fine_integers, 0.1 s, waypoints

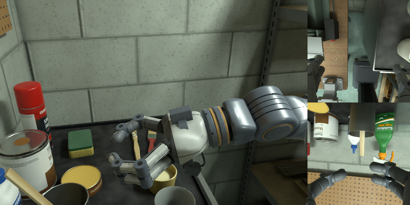R 797 -121 1156, 96 -13 -23, 11 99 -10, 40, tips 0 -29 131, 12 26 131, -12 28 131. L 684 170 1094, 0 0 -100, 0 -100 0, 126, tips 0 75 145, 12 -74 147, -12 -74 147. Camera 798 223 1396, -18 -89 -42, -98 20 -1
79728,-12104,115604,268,18045,-1683,3952,0,-2947,13076,1152,2597,13070,-1151,2834,13098,68382,17002,109367,-31404,-6,21,12610,0,7515,14544,1151,-7409,14652,-1152,-7409,14653

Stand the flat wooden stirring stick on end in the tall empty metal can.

76210,-11626,116959,267,18041,-1683,4388,0,-3116,13113,1151,2973,13089,-1151,2971,13095,68362,16987,109377,-31403,-5,16,12610,0,7515,14544,1152,-7409,14652,-1151,-7409,14653
